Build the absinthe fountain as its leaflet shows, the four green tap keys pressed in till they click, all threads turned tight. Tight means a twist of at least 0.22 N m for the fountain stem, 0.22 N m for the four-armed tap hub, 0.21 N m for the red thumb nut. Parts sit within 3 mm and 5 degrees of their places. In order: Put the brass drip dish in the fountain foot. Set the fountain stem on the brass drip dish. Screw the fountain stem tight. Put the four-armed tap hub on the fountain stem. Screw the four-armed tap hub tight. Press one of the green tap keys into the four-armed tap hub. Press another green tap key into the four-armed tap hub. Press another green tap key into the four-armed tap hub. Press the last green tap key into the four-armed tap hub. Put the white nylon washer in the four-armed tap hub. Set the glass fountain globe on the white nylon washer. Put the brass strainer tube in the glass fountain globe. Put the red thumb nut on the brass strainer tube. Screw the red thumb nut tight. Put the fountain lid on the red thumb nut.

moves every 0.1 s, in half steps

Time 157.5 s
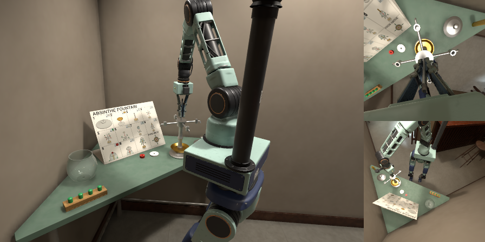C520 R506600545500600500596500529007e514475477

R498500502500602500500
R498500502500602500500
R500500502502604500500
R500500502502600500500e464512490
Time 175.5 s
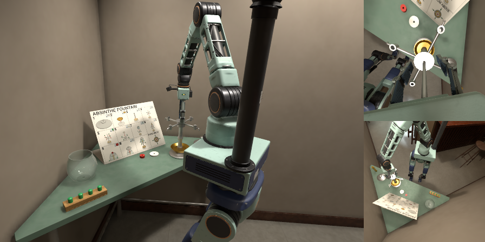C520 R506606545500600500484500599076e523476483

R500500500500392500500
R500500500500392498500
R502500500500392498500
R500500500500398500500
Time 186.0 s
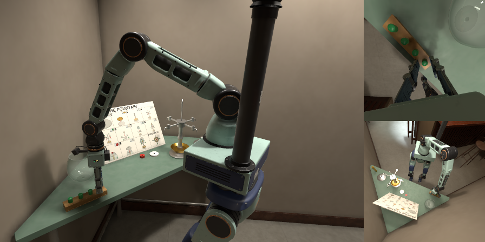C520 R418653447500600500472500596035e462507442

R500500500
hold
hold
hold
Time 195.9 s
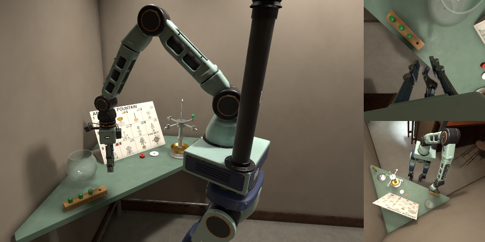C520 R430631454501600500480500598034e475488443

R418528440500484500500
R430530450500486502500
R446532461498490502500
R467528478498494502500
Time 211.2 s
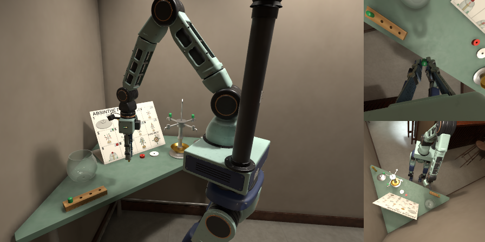C520 R449624470499600500502500600016e489478452

R581466566502522498500
R581466564502524498500
R581468564500526498500
R581470564500530498500
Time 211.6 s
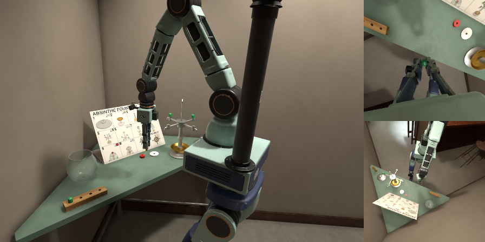C520 R465618482499600500518500598016e502471456

R581468564500532498500
R583466566500532498500
R583468566500532500500
R583468566502532500500
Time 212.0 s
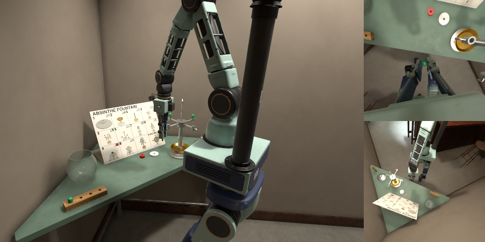C520 R485610498499600499543501590016e514466458

R581468564502532498500
R581468564500532498500
R581468566500532498500
R581468564500532498500
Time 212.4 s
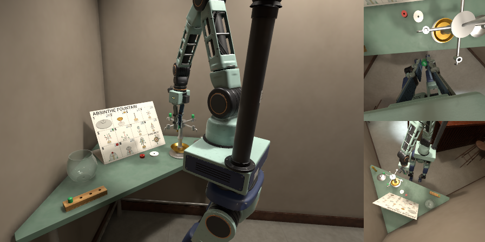C520 R503603511499600499564501577016e522464459

R581468564502532498500
R579470565502532498500
R564482551500526498500
R545498536500518498500
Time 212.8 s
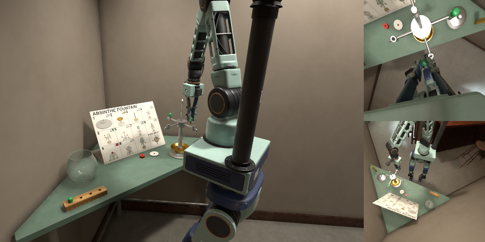C520 R519597524500600499580501560016e526465463

R524508520502510500500
R508510509502504500500
hold
R500502500
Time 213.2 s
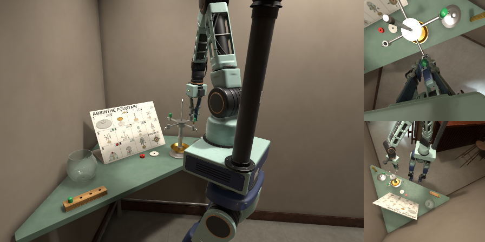C520 R522598527500600500582500557016e526466465

hold
hold
hold
R500508500
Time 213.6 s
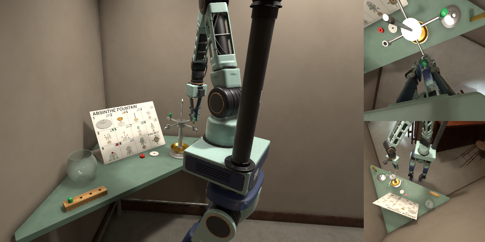C520 R523598527500600500582500557016e526466465

R502516500
R502520500
R500522500
R500522500e486510513
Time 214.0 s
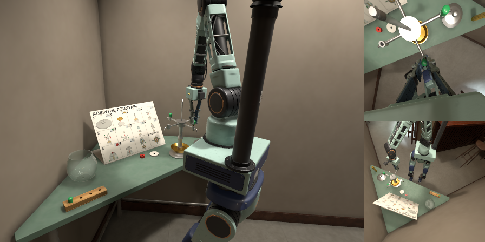C520 R523603527500600500582500557016e525467468

R500524500
R500520500
R500518500
R500522500
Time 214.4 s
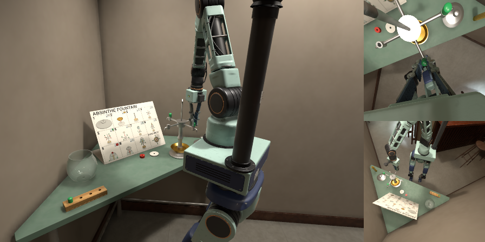C520 R523605527500600500582500557016e523468470

R500526500
hold
hold
R502512498
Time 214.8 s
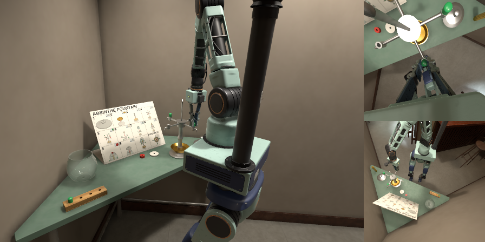C520 R523606527500600500582500557016e523469471

R502502498
R502496498
R502490498
hold
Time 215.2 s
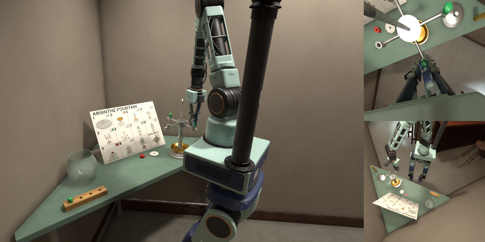C520 R523606527500600500582500557016e523469470

hold
R502490498500500500518
hold
R500494500
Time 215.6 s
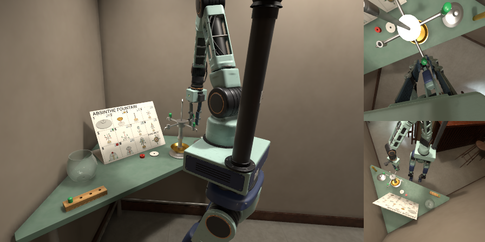C520 R523604526500600500582500557034e523468469

hold
R500498500
R500480500
R495464497500498500500
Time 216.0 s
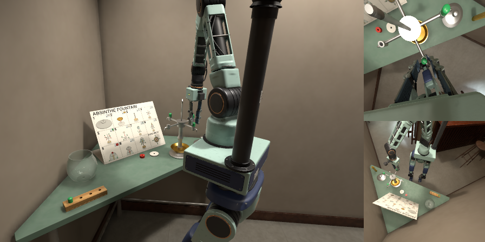C520 R523603527500600500582500557034e524467468

R472458479500490500500
R445466455500480500500
R426488442500474500500
R419512436500470500500
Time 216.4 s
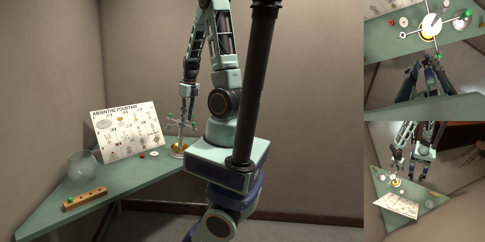C520 R512596519500600501574500567034e525463458

R417526436498468500500
R417528434498466500500
R419530434500466500500
R419530434500468500500
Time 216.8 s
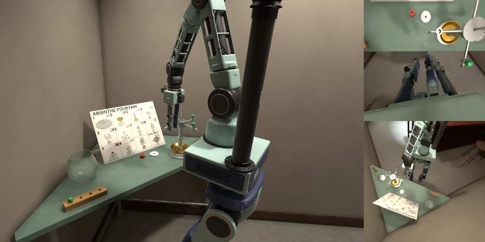C520 R492603503501600501553499585034e520464456

R419530434498468500500
R417528434498466502500
R419528436498468502500
R419528436500468502500
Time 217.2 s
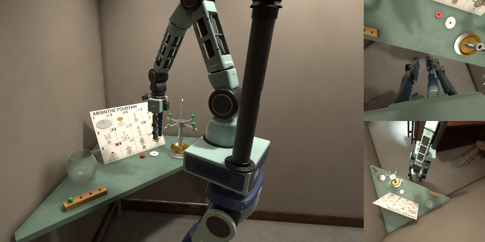C520 R475609489501600500531500595034e511466455

R417530436500468502500
R417528434498468502500
R419528434498470500500
R419528434500474500500
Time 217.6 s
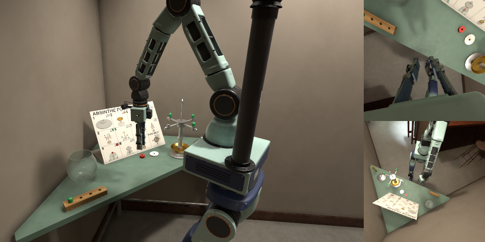C520 R456616475501600500508500600034e499471453

R419528436500478502500
R417528436498480502500
R417530434498480502500
R421530435500480502500
